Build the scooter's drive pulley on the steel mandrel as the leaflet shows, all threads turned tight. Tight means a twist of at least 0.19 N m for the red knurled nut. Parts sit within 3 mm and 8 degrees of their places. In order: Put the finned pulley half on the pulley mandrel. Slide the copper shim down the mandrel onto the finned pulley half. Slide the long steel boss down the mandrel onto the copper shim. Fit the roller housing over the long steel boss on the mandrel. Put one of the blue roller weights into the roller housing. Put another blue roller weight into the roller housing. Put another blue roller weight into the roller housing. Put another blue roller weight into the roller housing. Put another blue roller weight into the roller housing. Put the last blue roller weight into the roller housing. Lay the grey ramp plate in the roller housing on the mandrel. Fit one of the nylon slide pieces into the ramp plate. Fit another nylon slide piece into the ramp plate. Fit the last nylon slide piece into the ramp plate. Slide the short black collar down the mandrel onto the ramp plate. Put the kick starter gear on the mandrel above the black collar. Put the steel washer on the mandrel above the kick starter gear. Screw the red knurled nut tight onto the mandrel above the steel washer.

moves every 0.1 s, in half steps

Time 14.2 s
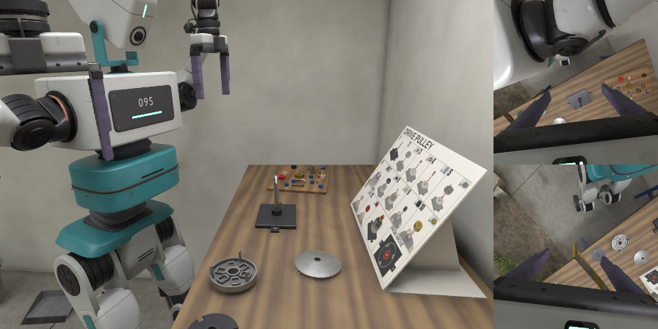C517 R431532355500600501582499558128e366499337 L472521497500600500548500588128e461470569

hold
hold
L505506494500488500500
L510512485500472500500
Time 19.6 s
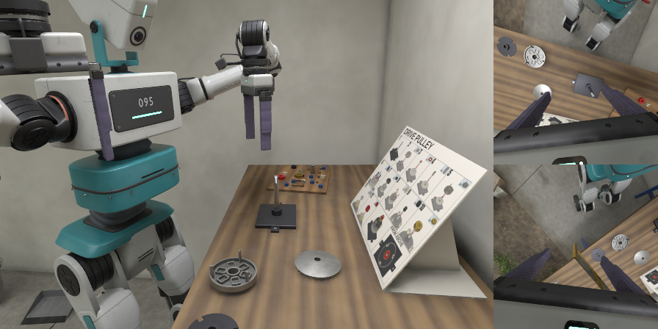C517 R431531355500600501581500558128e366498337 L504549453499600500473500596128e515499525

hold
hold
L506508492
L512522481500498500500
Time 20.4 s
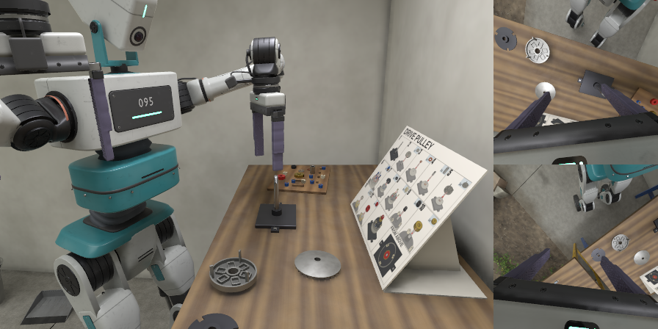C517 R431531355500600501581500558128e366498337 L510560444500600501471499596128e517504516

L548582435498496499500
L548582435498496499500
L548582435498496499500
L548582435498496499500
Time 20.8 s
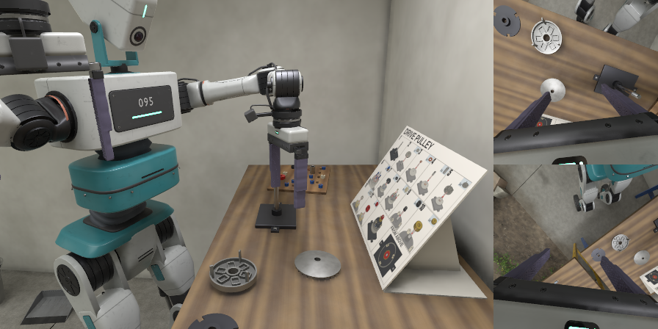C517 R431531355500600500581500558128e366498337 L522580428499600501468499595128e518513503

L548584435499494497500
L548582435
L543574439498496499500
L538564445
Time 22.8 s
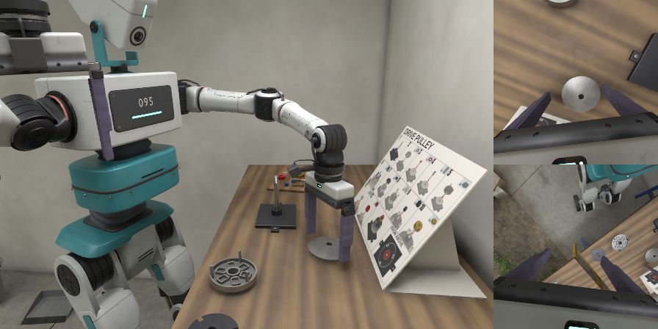C517 R431531355500600501581500558128e366498337 L543609420500600500464500593128e514529488

L500528500
L500520500
L500510500
hold
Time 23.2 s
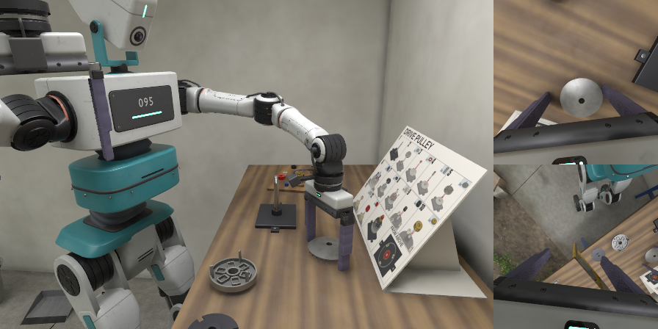C517 R431531355500600501581500558128e366498337 L543613420500600500464500593128e514531488

hold
L500500500500500500464
hold
hold
hold
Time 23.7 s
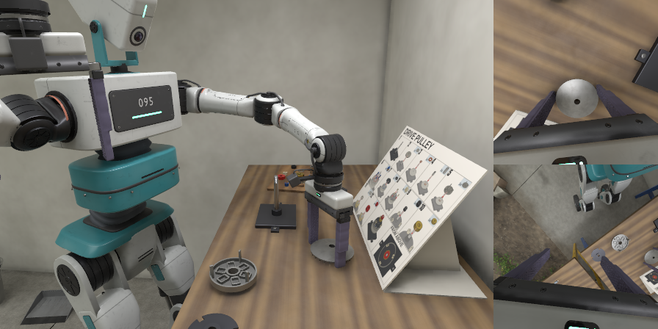C517 R431531355500600501581500558128e366498337 L543613420500600500464500593102e514531488

hold
hold
L500494500
L500482500
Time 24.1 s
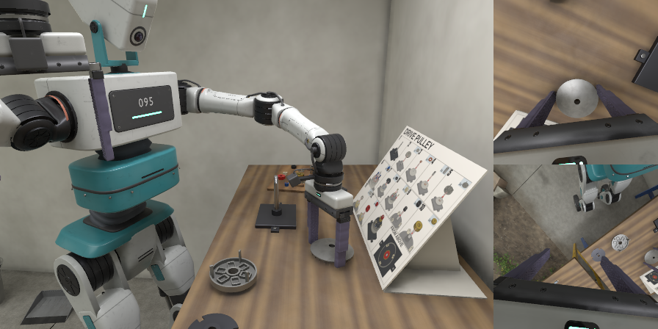C517 R431531355500600501581500558128e366498337 L543613420500600500464500593102e514531488

L499460502
L496436507
L487422525
L477420549
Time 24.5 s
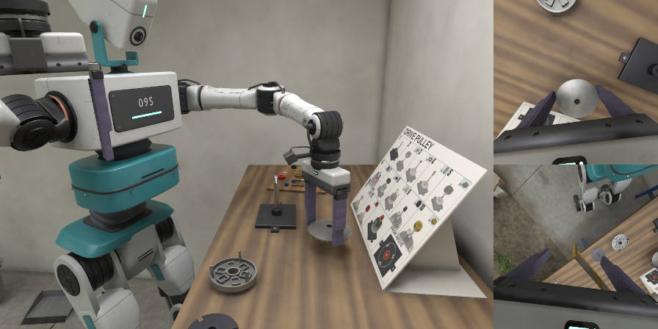C517 R431532355500600501581499558128e366498337 L541599424501600500464501593102e516524493

L467426568
L460438581
L457446586e506466591
L456448588e499468588
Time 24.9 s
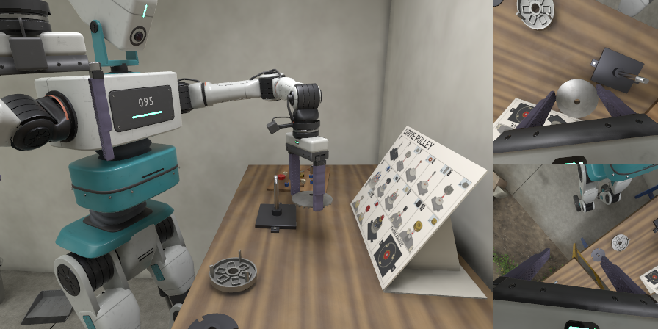C517 R431531355500600501581499558128e366498337 L533585441501600499464501593102e519516513

L456448588e492470588
L456448588
L455448587
L455446587
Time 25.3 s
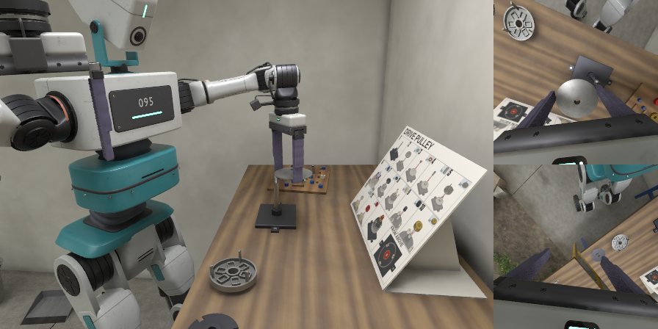C517 R431531355500600501581499558128e366498337 L523573460501600499464501593102e516511533

L461466579
L469502563
L481526540
L492532516
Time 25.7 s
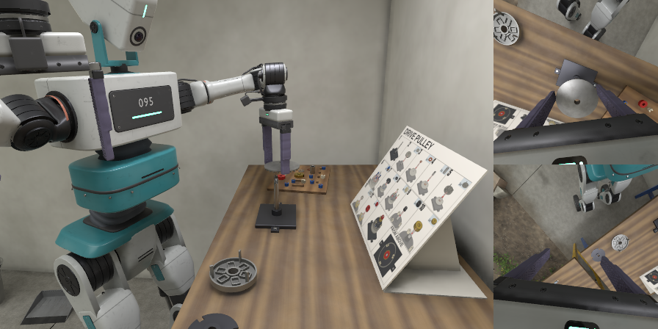C517 R431531355500600501581499558128e366498337 L518573472500600499464501593102e512512547

L498522504
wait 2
L500500500
hold
L495500497
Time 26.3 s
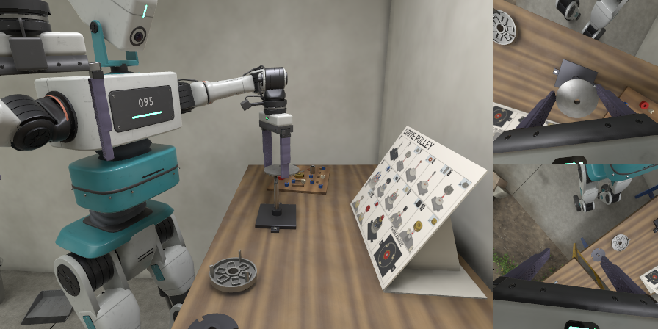C517 R431531355500600501581500558128e366498337 L517576472500600500464500593102e512513547

L484500492
L479506489
L482518491
L488528496
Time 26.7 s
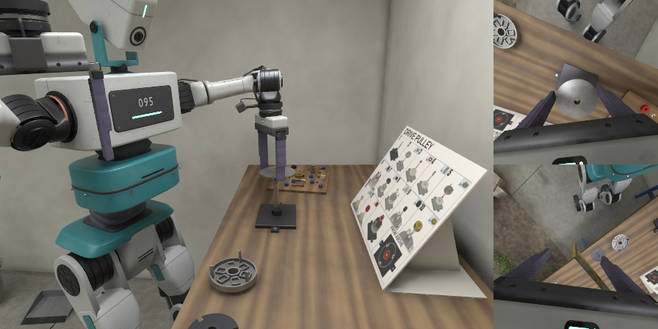C517 R431531355500600501581500558128e366498337 L514578470500600500464500593102e512514546

L494532499
L498536499
L500540500
L500548500e502514496
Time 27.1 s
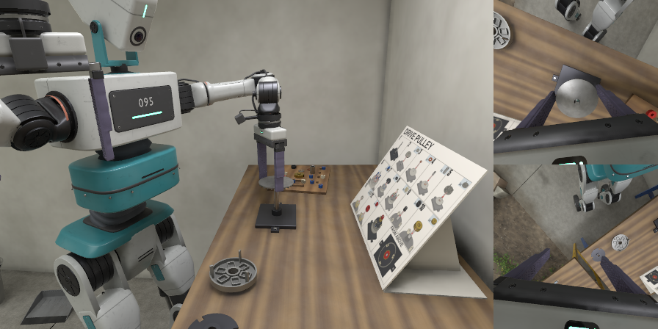C517 R431531355500600501581500558128e366498337 L513587470500600500464500593102e513517545

L500560500e503518495
L500566500e503524495
L500562500e502524496
L500550500500500500500e503516495
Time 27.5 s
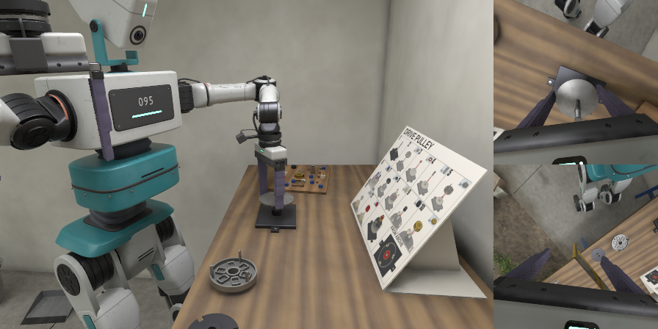C517 R431532355500600501582500558128e366498337 L513601470500600500464500593102e513522544

L500532500
L500518500500500500514
hold
hold
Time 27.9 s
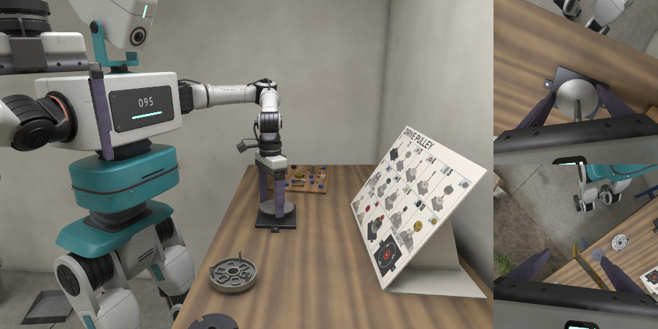C517 R431531355500600501581500558128e366498337 L513606470500600500464500593102e514523544

hold
hold
hold
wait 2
L500488500
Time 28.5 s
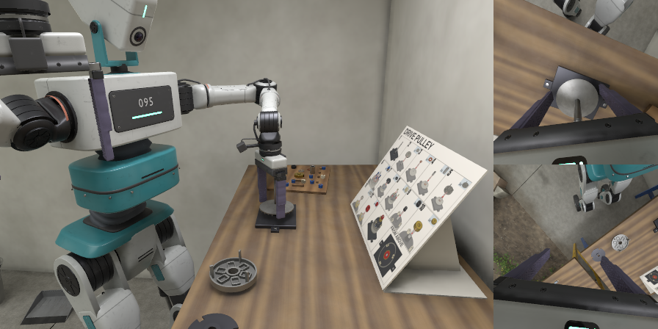C517 R431531355500600501581500558128e366498337 L513605470500600500464500593116e514523544

L502470501
L505446512
L513432527500498500500
L528450560500494500500
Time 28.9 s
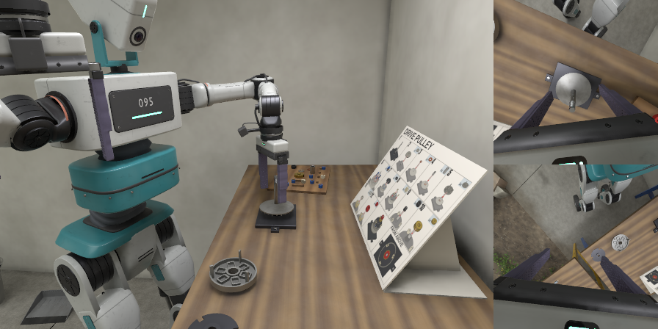C517 R431532355500600501581499558128e366498337 L515593475500600500463500593116e512520548

L541478589500490500460
L548498602500490500460
L549508605500490500460
L547512604502490501500
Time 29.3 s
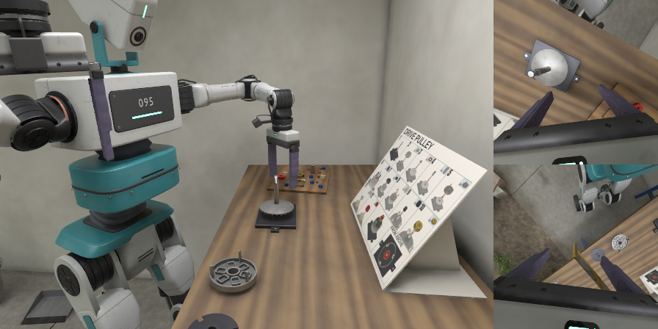C517 R431531355500600501581499558128e366498337 L524593494500600499456501590115e500521566

L547510604502490501460
L550510603503490499460
L549512605503490499460
L549510605501490498500
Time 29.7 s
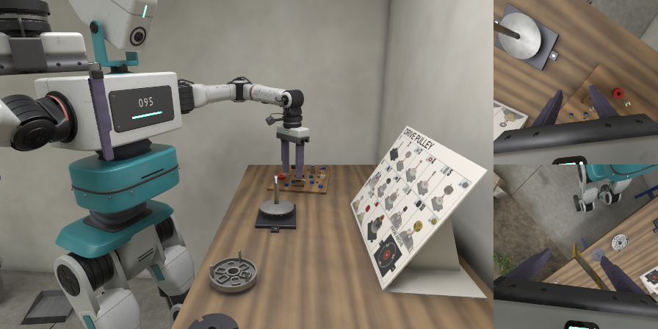C517 R431531355500600501581499558128e366498337 L536596520499600500449500586055e489522576

L548510602501490498500
L548510602501490498500
L550510603501490498500
L549510605502490501500
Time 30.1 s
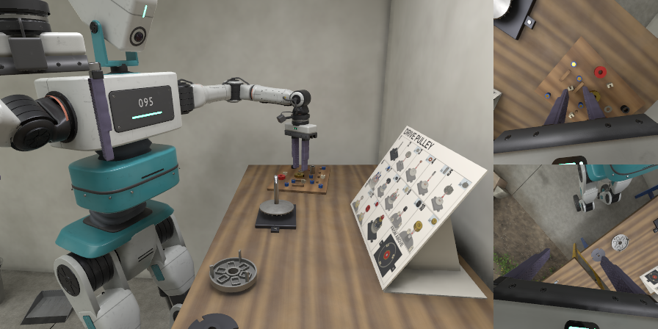C517 R431531355500600501581499558128e366498337 L547598543500600499442500582036e483523581

L548510602502490501500
L548510602501492498500
L549510600501492498500
L547508592501490498500
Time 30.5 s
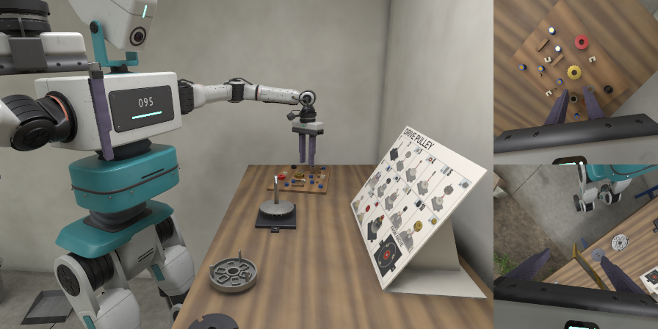C517 R431531355500600501581499558128e366498337 L558600566499600499437500578036e484523580

L540508579503492499500
L529506558503494499500
L516504533e514496491
L509502514e505494498
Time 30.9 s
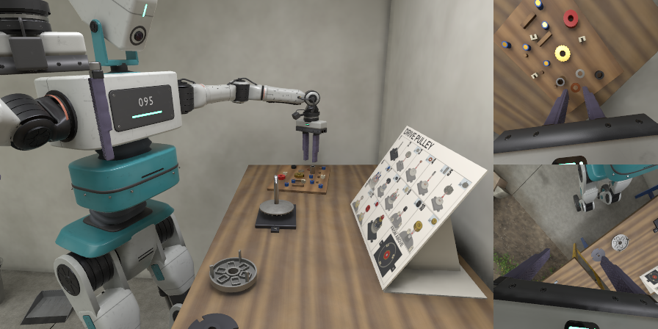C517 R431531355500600501581500558128e366498337 L563601577499600499434500575036e489523577

Le500498500
hold
hold
L501506498
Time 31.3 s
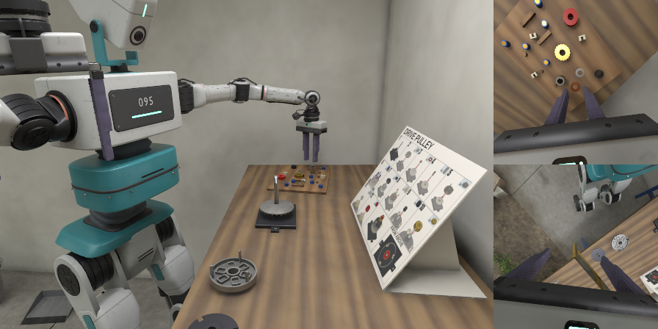C517 R431531355500600501581500558128e366498337 L563601577500600500434500575036e489523576

L501516498
L501526498
L498532499
L500532500
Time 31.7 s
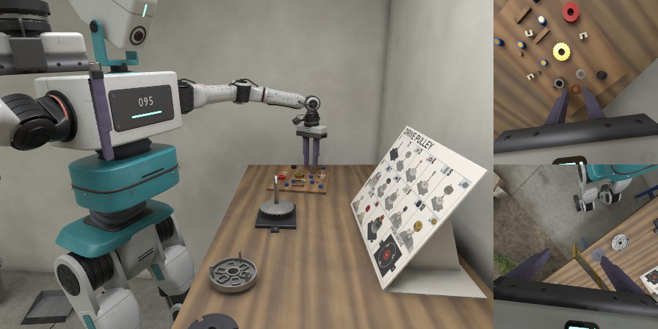C517 R431531355500600501581500558128e366498337 L563607577499600500434500575036e490524576

L500528500
L501522498
L500518500
hold
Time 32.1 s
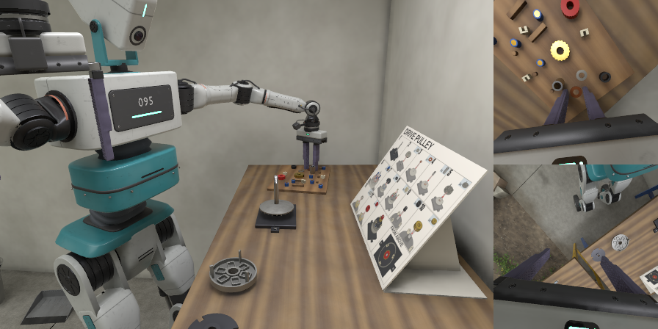C517 R431531355500600501581499558128e366498337 L563611577500600500434500575036e491525575

hold
hold
L500504500500500500485
hold
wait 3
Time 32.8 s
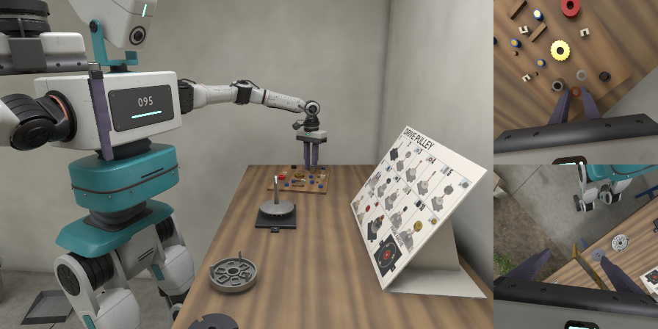C517 R431532355500600501581499558128e366498337 L563611577500600500434500575028e491525575

hold
L499498502
L499486502500500500492
L498462499
L499436497
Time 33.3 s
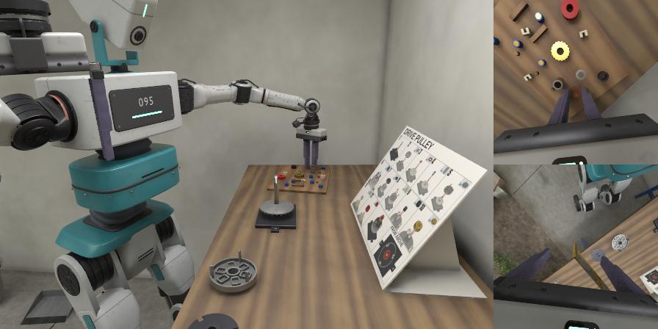C517 R431531355500600501581500558128e366498337 L563608577500600500434500575028e489524576

L491430477
L476442442
L464458418
L459470406
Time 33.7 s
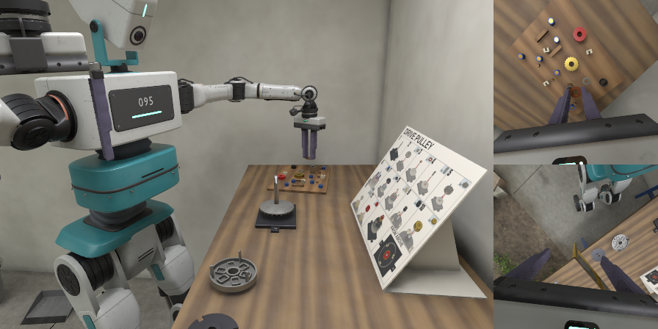C517 R431531355500600501581500558128e366498337 L559595566501600501434500575028e484522580

L458476404
L456478403
L455480400
L456480398
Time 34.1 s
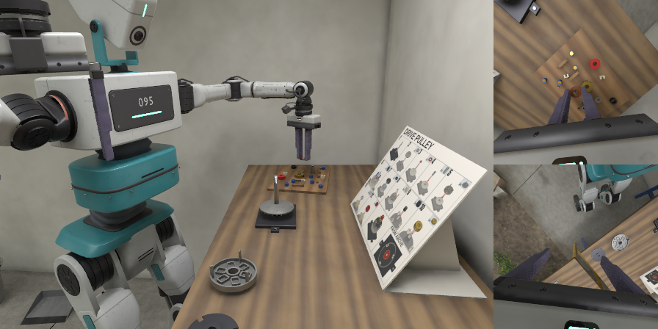C517 R431531355500600501581500558128e366498337 L549589545501600501434500575028e483522581

L457480401
L457480401
Re499500502 L457478401e529492479
L457478401e534486473
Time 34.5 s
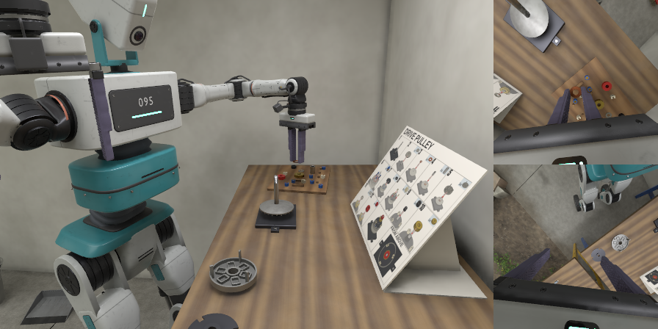C517 R431531355500600501581500558128e366498337 L540585523500600501434500575028e488521577

L457476401
L456480403
L457480401
L457478401
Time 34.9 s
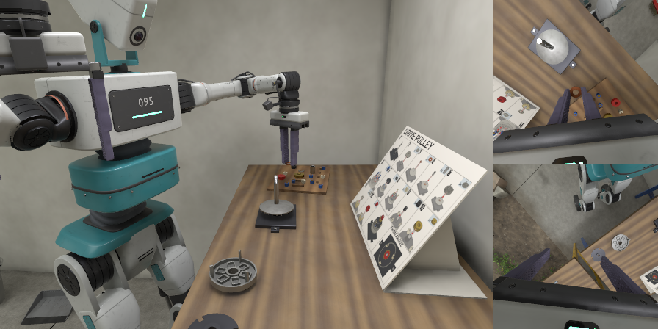C517 R431531355500600501581500558128e366498337 L530580501500600501434500575028e498518568

L459478402
L459478402e548472430
L460480409e542474427
L464484418e535480433
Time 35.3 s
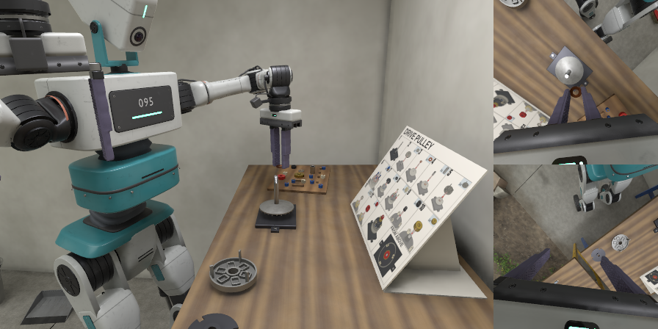C517 R431532355500600501582500558128e366498337 L521575480500600501434500575028e509513553

L474498441
L489514474
L499520497
hold
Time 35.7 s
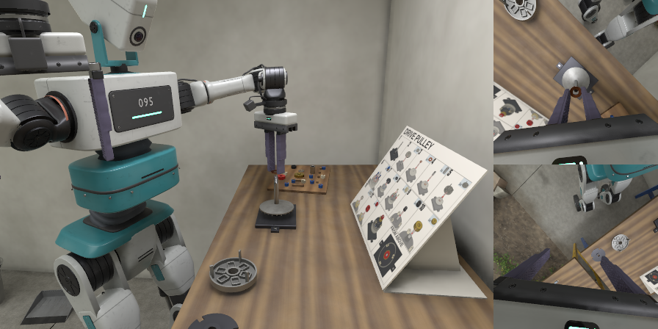C517 R431531355500600501581500558128e366498337 L517577472500600500434500575028e512512547

L500502500
hold
hold
L502510501
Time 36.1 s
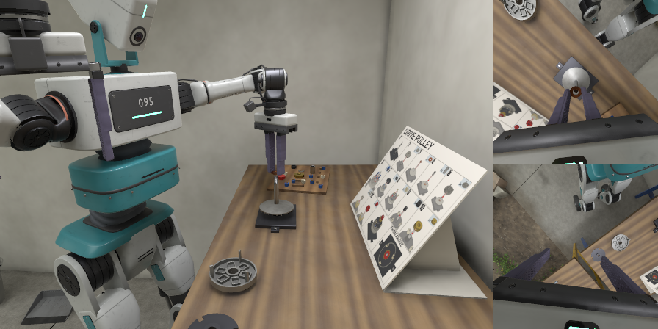C517 R431531355500600501581500558128e366498337 L517577472500600500434500575028e512513547

L502520501
L500526500
L500530500
L500534500
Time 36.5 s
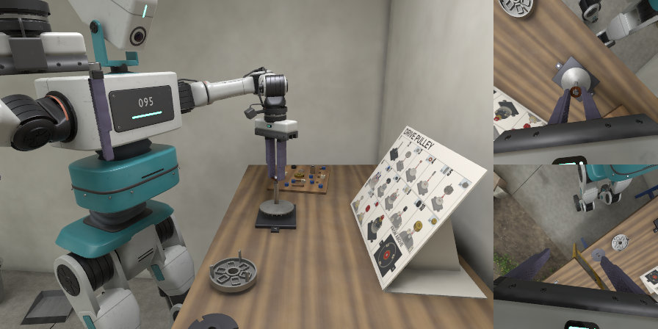C517 R431531355500600501581500558128e366498337 L518582472500600500434500575028e512515547

L500536500
L500546500
L501558498
L501558498
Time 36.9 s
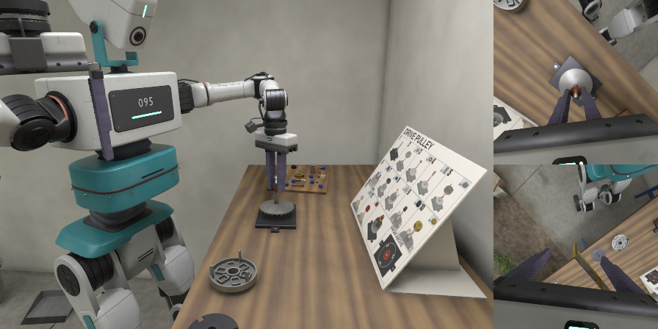C517 R431531355500600501581500558128e366498337 L517593472500600500434500575028e512519547

L501552498
L502538501
L502524501500500500510
L501512498500500500508
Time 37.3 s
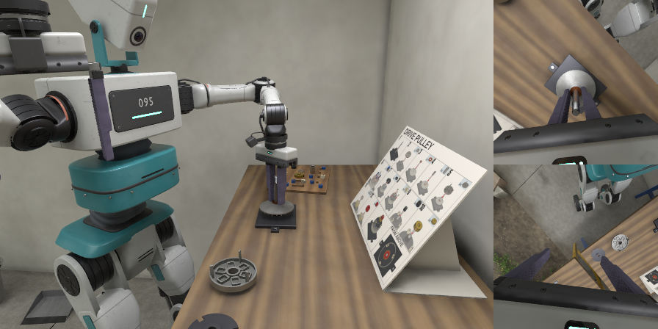C517 R431531355500600501581500558128e366498337 L517601472500600500434500575028e513522546

L501504498
hold
hold
hold
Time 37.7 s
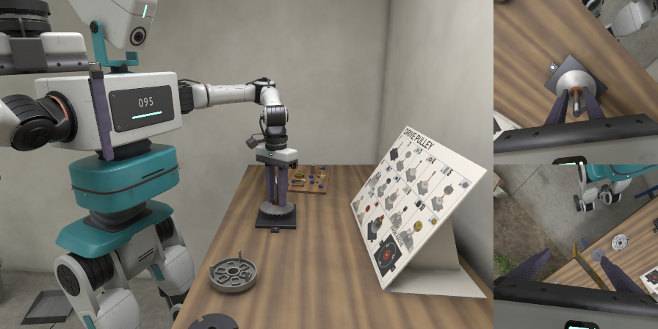C517 R431531355500600501581500558128e366498337 L518602472500600500434500575036e513523546

hold
hold
L500488500
L500472500
L500450500e497472505
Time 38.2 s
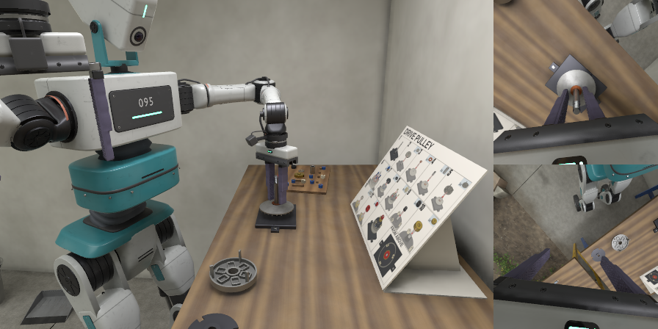C517 R431531355500600501581500558128e366498337 L518600472500600500434500575036e513522546

L499428502
L501408503
L505402512
L520428540
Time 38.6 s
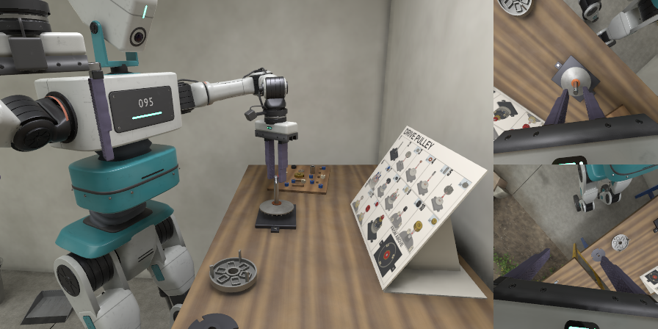C517 R431531355500600501581500558128e366498337 L518580473500600500434500575036e511514548

L535464570500500500495
L544498588
L546522594
L546530594
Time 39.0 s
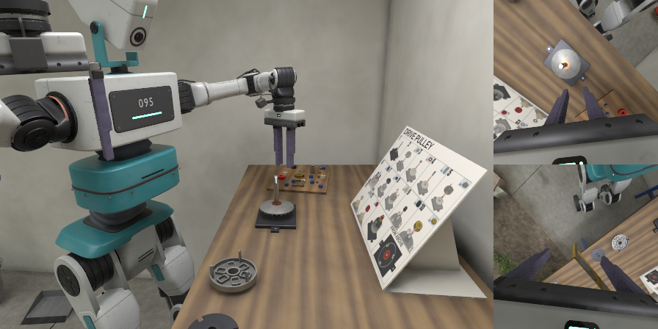C517 R431531355500600501581499558128e366498337 L527578491500600499434501575031e503517562

L546530594
L546530594
L546530594
L546530594
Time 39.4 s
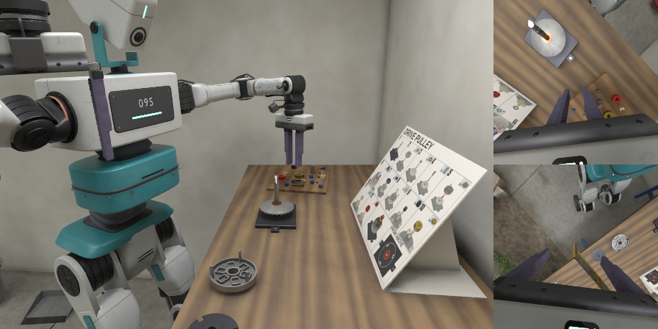C517 R431531355500600501581499558128e366498337 L537584512500600499434500575031e493521573

L546530594
L546528594
L546528594
L546528594
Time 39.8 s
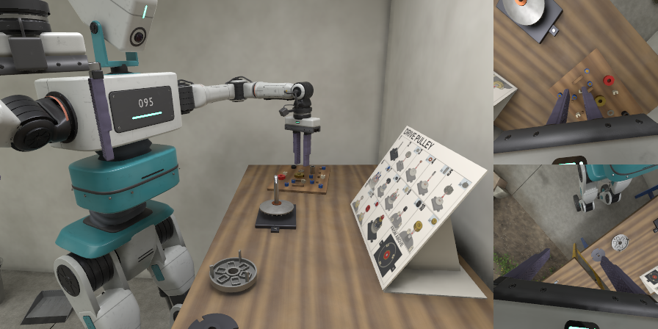C517 R431531355500600501581499558128e366498337 L547591533500600499434500575031e487522578

L547528592
L546528594
L545528591
L541526582503500499500
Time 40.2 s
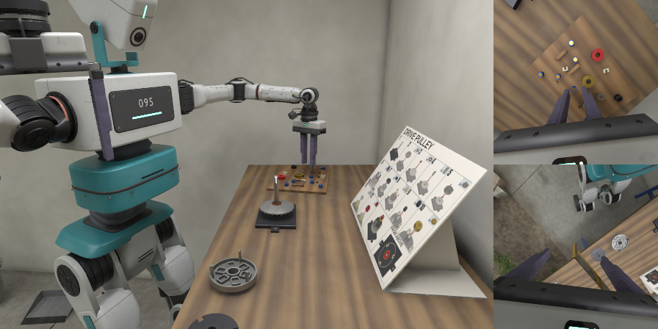C517 R431531355500600501581499558128e366498337 L556596551500600499434500575031e486523578

L535522570e514496490
L524516549e513496493
L516508529e507498495
L510504512e503502499
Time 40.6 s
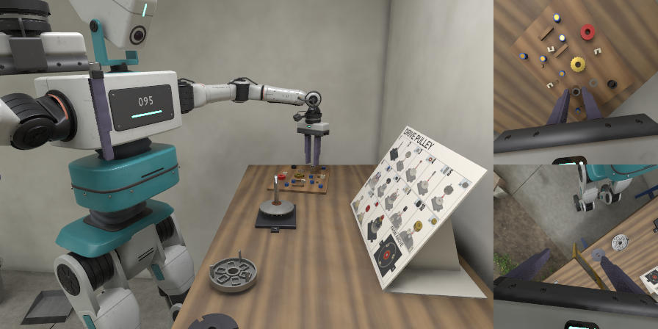C517 R431531355500600501581500558128e366498337 L563601565500600500434500575031e489523576

Le500500500
hold
hold
L500506500
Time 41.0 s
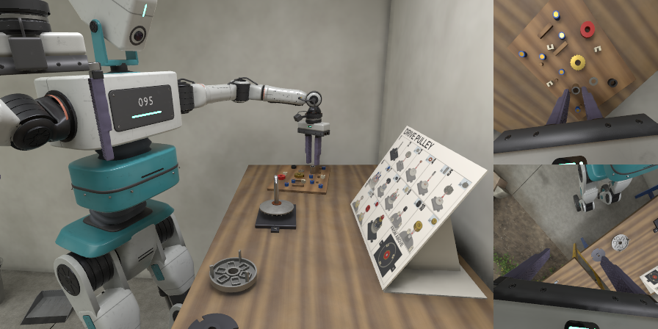C517 R431531355500600501581500558128e366498337 L563601566500600500434500575031e489523576

L500514500
L498522499
L498526499
L500522500
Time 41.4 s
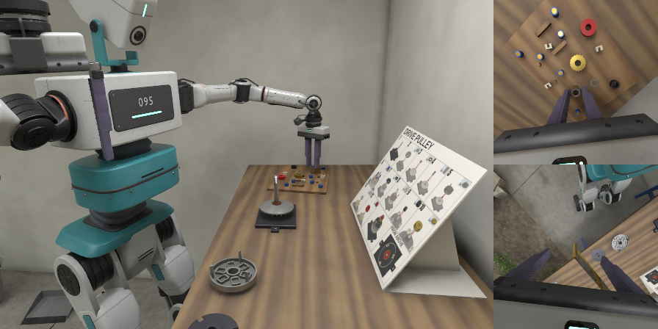C517 R431531355500600501581500558128e366498337 L563605565500600500434500575031e490523576

L500516500500500500479
L500508500
L500502500
hold
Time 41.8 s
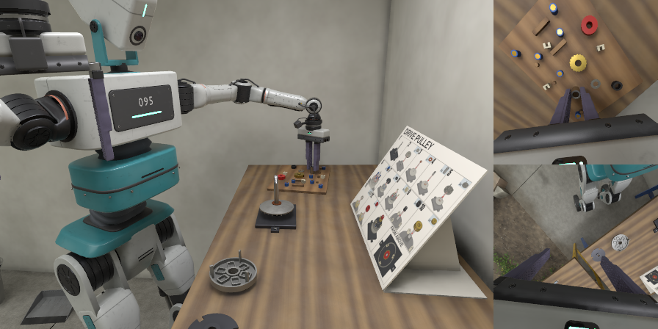C517 R431531355500600501581500558128e366498337 L563607565500600500434500575021e490524575

hold
hold
L500498500
L500488500
L497474494
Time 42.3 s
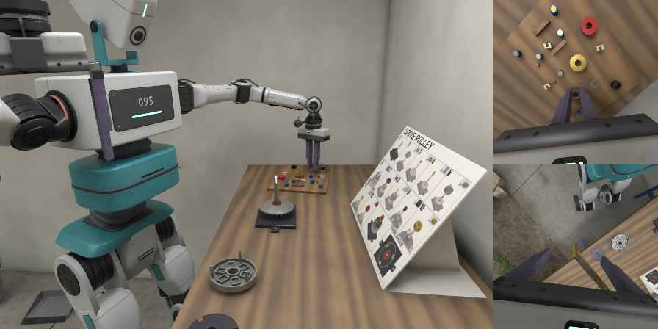C517 R431531355500600501581500558128e366498337 L563606565500600500434500575021e490524575

L485464468
L472460440
L461462419
L453464408
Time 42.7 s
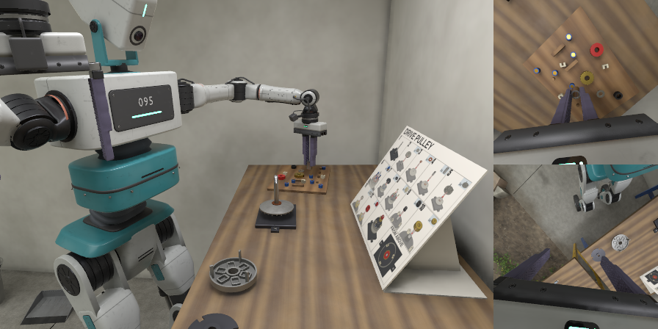C517 R431531355500600501581500558128e366498337 L556597551501600501434500575021e487523578

L452466403
L452466403
L451466400
L451466400
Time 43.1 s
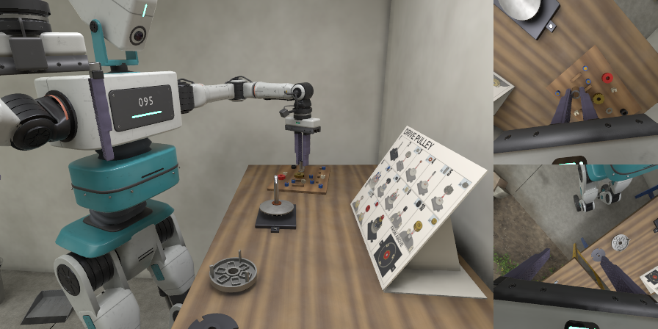C517 R431531355500600501581500558128e366498337 L545590529501600501434500575021e487522578

Re502500501 L453466401e526490480
L453466401e532484474
L453464401
L452466403
